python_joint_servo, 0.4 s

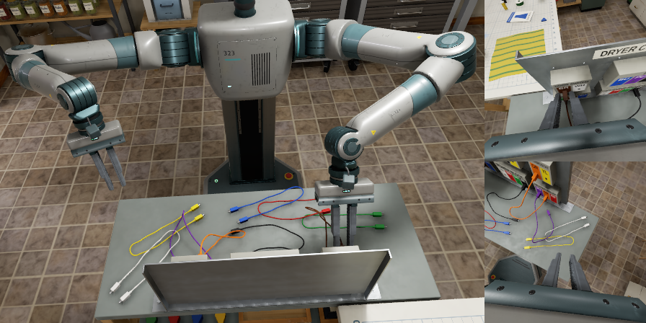R joints 118 73 -101 122 97 -84 29, 527 -384 227, 29 10 -95, 34 -94 0, 22. L joints 114 38 -117 108 69 -62 78, 724 200 171, 57 0 -82, 0 -100 -1, 22. Torso joints 687. Base. Camera 1130 -25 1002, -64 -1 -77, 4 100 -5
right.servo_j([2.066, 1.278, -1.760, 2.132, 1.686, -1.462, 0.513])
right.gripper.move(0.022)
left.servo_j([1.990, 0.657, -2.044, 1.889, 1.205, -1.079, 1.359])
left.gripper.move(0.022)
torso.move(0.687)
base.move(0.000, 0.000, 0.000)

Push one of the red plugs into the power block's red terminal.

right.servo_j([2.016, 1.199, -1.746, 2.178, 1.692, -1.399, 0.491])
left.servo_j([2.059, 0.724, -2.022, 1.976, 1.276, -1.123, 1.319])
